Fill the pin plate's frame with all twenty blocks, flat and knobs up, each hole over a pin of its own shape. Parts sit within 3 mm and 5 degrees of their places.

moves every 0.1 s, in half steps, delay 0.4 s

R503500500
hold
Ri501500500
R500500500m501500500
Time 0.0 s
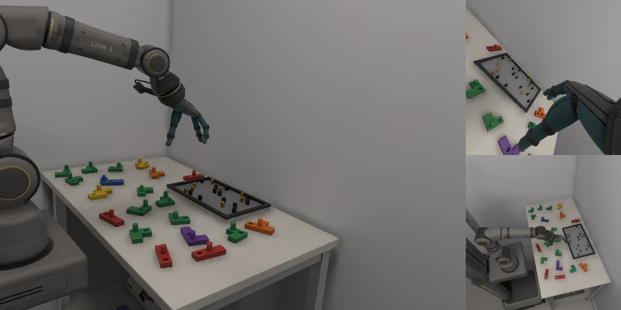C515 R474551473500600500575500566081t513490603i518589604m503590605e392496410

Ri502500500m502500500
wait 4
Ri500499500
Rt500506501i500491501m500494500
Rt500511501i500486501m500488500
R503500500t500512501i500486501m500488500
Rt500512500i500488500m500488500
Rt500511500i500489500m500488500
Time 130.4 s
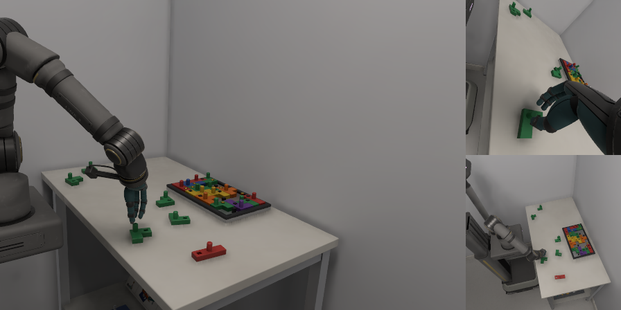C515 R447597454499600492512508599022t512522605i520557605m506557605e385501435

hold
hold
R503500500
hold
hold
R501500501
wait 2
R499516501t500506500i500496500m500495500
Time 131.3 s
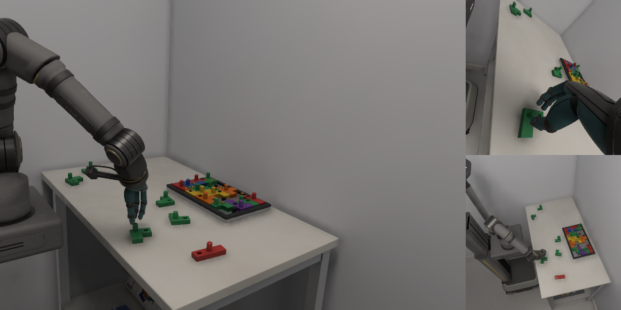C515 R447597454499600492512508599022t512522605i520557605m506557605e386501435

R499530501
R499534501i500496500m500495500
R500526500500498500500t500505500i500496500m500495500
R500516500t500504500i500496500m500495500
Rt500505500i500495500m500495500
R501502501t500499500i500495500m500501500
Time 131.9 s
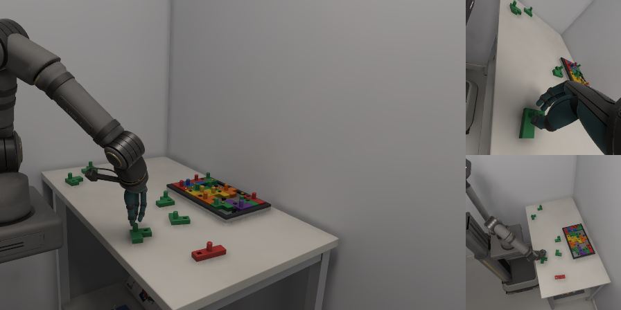C515 R447599454499600492512508599016t513525605i520554605m506554605e387502434

Ri500495500
Rt500502499i500497500m500499499
Rt501509498i499499499m499496499
hold
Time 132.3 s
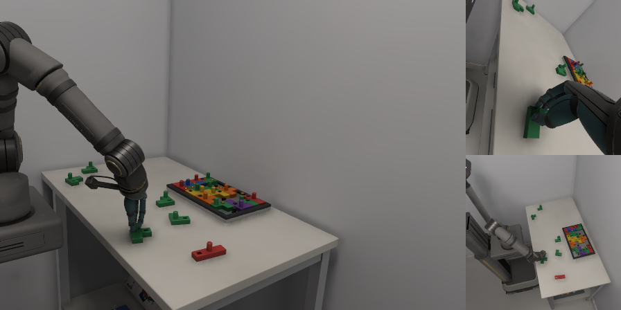C515 R447603454499600492511508599008t513529605i520549605m506549606e388503432

Rt501507498
R501480501
R501448501i500497499
R503422506500502500500m500496498
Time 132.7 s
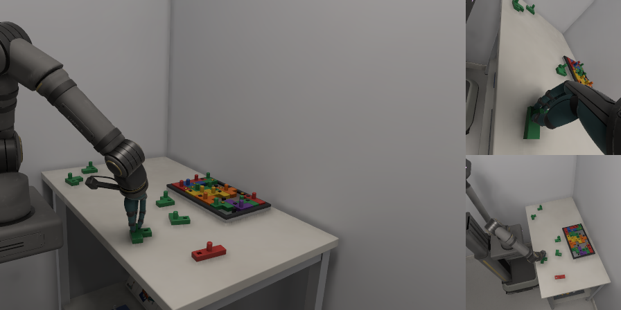C515 R447603454499600492511508599007t513529605i520547605m505549605e389503432

R509416511500504500500
R529428537501514501500t499506499m500495498
R556452572501526501500
R582472609501540501500t499507498
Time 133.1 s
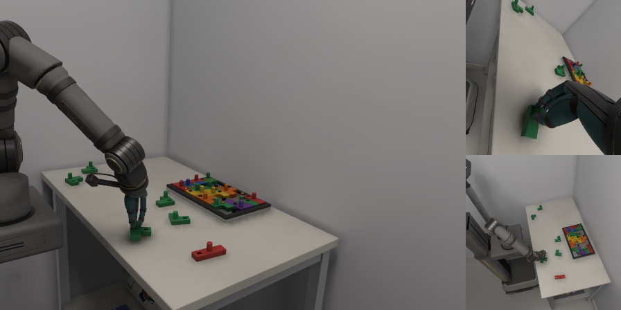C515 R447600455499600492511508599006t513530604i520548605m505550606e387502434

R594488634501548499500i499498499
R598496648501554499500
R597500655503558497500
R593500660503560497500
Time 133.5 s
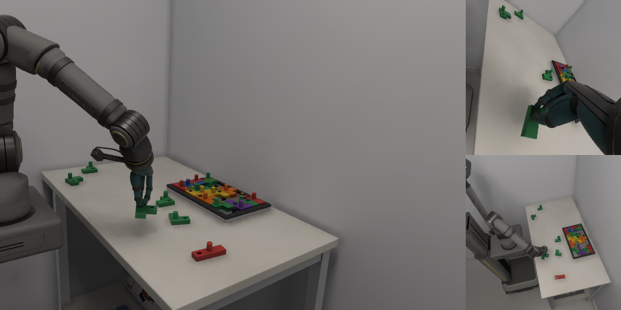C515 R453587462498600492521508597006t513530605i520547605m505549606e385499441

R587500663503562497500
R579500663501564496500
R572500665503566494500
R562500667501568493500
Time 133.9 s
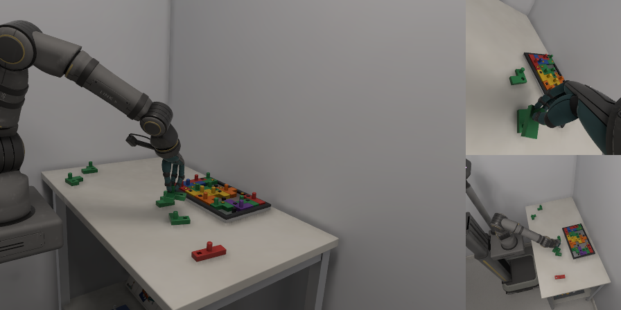C515 R467586483496600493546508588006t513530605i520547605m505549606e392502443

R554502670501570493500
R542508659500568494500
R528518639498560493500
R515524600498544493500
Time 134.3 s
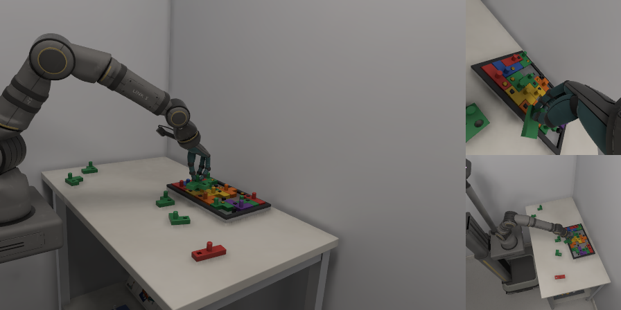C515 R481586511494600496575508565006t513530605i520547605m505549606e403507459

R507526561500526494500
R503520527500514497500
R502512507500506497500
R501504501
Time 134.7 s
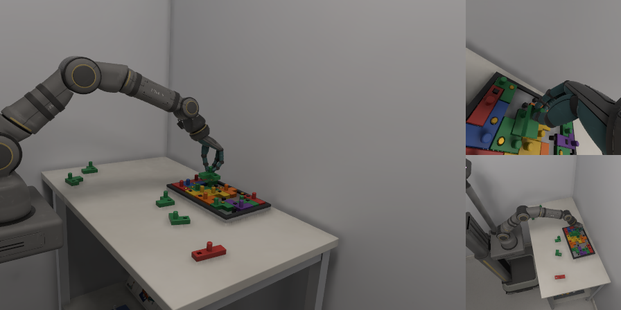C515 R488587538494600498595506531006t513530605i520547605m505549606e406518483

R501500499
hold
Rt498506498m500494497
hold
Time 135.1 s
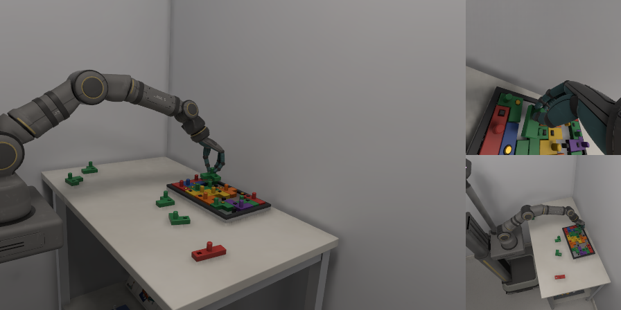C515 R489591546496600499598505519006t513530605i520547605m505549606e406525491

hold
hold
R500498497
hold
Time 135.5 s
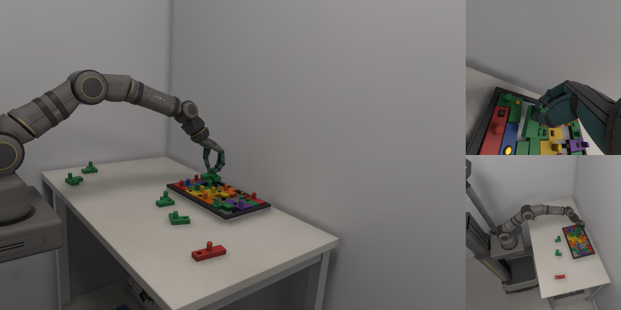C515 R489591546496600498598504519006t512530605i520547605m505549606e406525491

hold
hold
R500504500496496502500
R499508501492492500500
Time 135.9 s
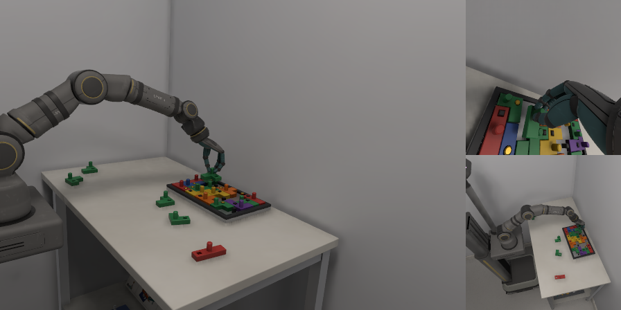C515 R489591546496600498598504519006t512530605i520547605m505549605e406525491

R497512503489488501500
R499514504489488501500
R500516503492492500500
R500518500
R500518500
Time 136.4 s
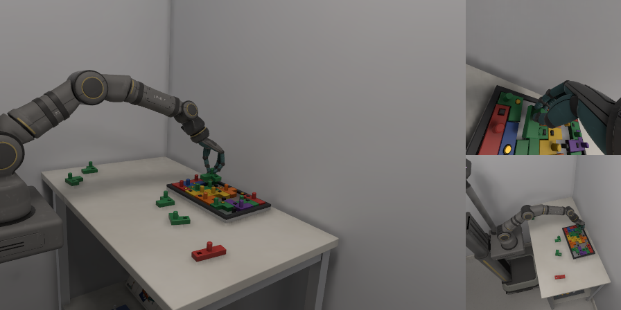C515 R489592546496600496598505521006t512530605i520547605m505549605e406525491

R500516497
R501516499
R501516499
R501518499
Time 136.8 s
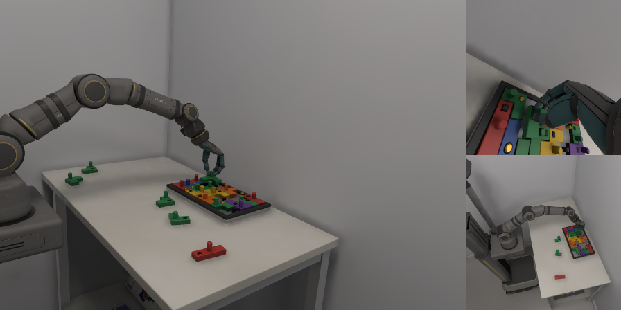C515 R489594546496599491596506526006t512530605i520547605m505549605e407527492

R501518499
R500514497t500507498i500499500
hold
hold
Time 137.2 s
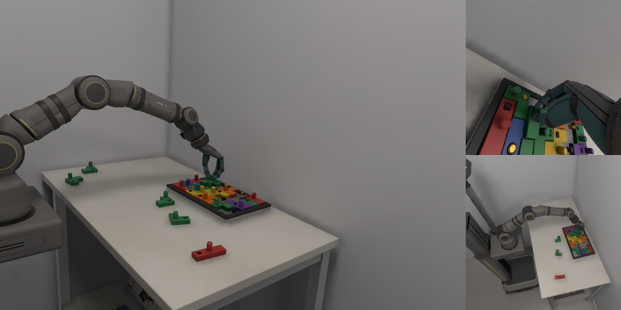C515 R489597546496599490596506526006t512530605i520547605m505549605e407528493

hold
R501498499t500503499m500497499
Rt499500500i499500500m500499500
R500496500t500499500i500501500m500501500
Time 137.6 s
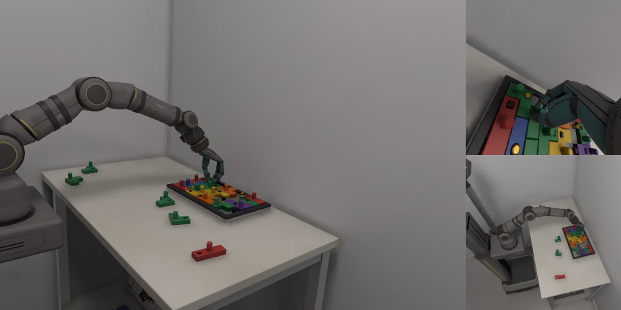C515 R489600546497599490596506526006t512530605i520547605m505549605e407529493

Rt500499500i500502500m500502500
R500498500t500498500i500503500m500503500
Rt500497500i500503500m500503500
Rt500496500i500504500m500503500
hold
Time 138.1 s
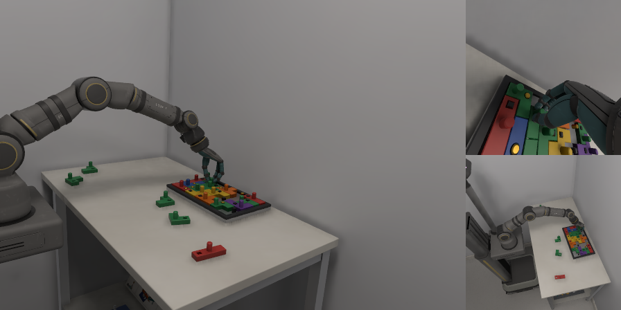C515 R489600546496599490596506526008t512528605i520548605m505550606e407529493

R501498499t501500499i500501500m500499499
R501478499t501497499i500505500m500503499
R500452500t501497500m500503500
R483440504501496499500
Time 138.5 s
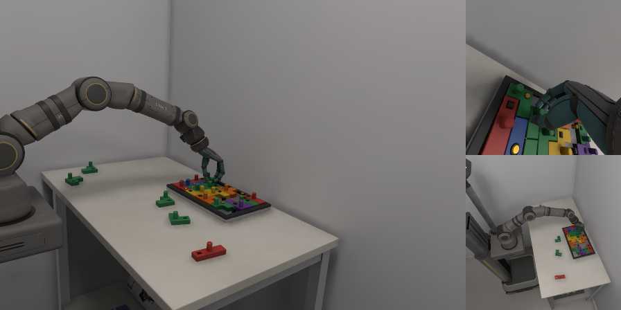C515 R489600546496599490596506526015t512525605i520552605m505554606e407529493

R458446511501492499500
R416464524501486499500
R377480534503480497500
R348492543506476497500
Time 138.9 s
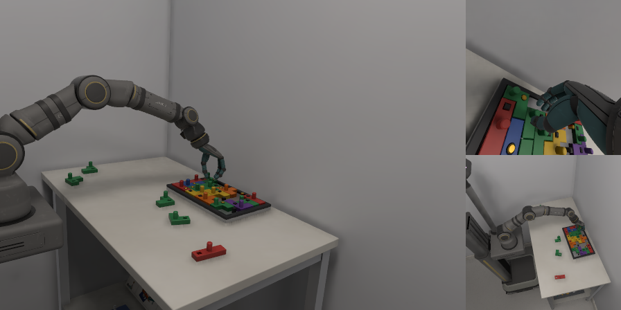C515 R489595546497599491596506526021t513522604i520556605m505556605e407528493

R335498545506472497500
R334500546504472498500
R334500546504472498500
R332500548504472498500
